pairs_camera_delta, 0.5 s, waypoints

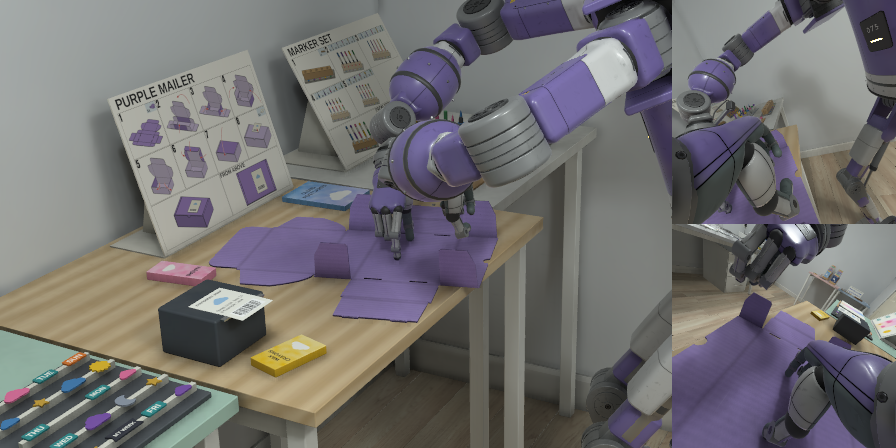R 120 36 2001, 18 93 32, -30 36 -88, 49, tips 16 3 124, 15 90 124, 6 43 74, -10 40 66. L 222 1 1853, 41 79 46, -24 58 -78, 21, tips 16 -22 106, 17 -72 107, 6 -44 74, -10 -40 66. Base. Camera 1548, -5 -93 -36

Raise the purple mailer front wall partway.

R: position x=+3 y=+12 z=+6 rotation rx=-0.7 ry=+0.1 rz=-0.1 grip=-15 thumb thumb_x=-2 thumb_y=+11 thumb_z=+0 index index_x=-1 index_y=-4 index_z=+0 middle middle_x=+0 middle_y=+0 middle_z=+0 ring ring_x=+0 ring_y=+0 ring_z=+0 | L: position x=+34 y=+40 z=-6 rotation rx=+1.6 ry=-0.2 rz=-1.0 grip=+1 thumb thumb_x=+0 thumb_y=+0 thumb_z=+0 index index_x=+0 index_y=+0 index_z=+0 middle middle_x=+0 middle_y=+0 middle_z=+0 ring ring_x=+0 ring_y=+0 ring_z=+0 | base forward=+0 left=+0 turn_left=+0.0
